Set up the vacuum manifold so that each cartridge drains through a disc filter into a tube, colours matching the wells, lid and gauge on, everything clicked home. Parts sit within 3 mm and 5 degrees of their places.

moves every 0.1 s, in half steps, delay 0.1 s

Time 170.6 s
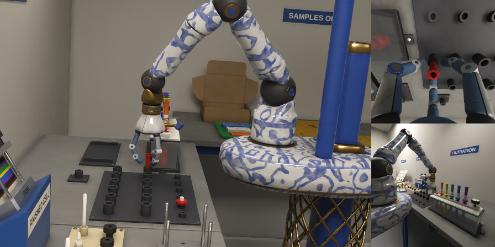C512 R479609631500600500455500411036t500474646i523513646m478514646e530487611

hold
R500500500
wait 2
Rt500502500i499499500m501499500
R499500502t500508500i494497500m506496500
Rt500511500i491495500m509494500
Rt500511500i490495500m509494500
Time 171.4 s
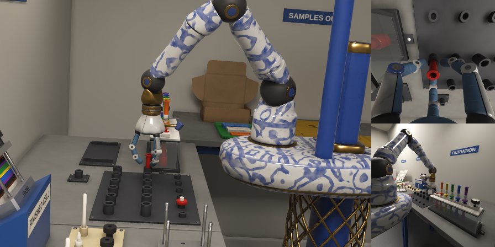C512 R479609631500600500455500411025t500481646i518511646m482511646e530487611

Rt500502500i495497500m505497500
Rt500506497i492496496m508496496
Rt500514493i483490490m517490490
Rt500522488i475485481m526485481
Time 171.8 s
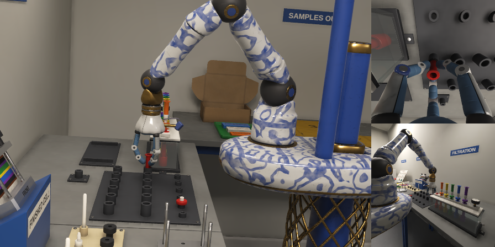C512 R479609631500600500455500411012t500486645i512507645m488507645e530487611

Rt500521488i475485481m526485481
hold
hold
Ri475486482
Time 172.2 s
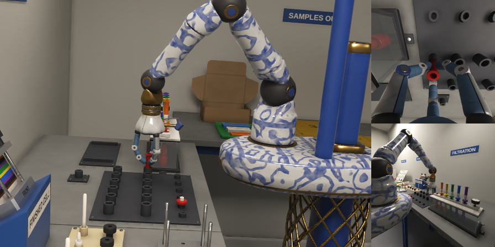C512 R479609631500600500455500411009t500488645i511506645m489506645e530487611

hold
hold
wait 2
R500480500t500529480i466480469m534480469
R500458500t500533475i462478461m538478461
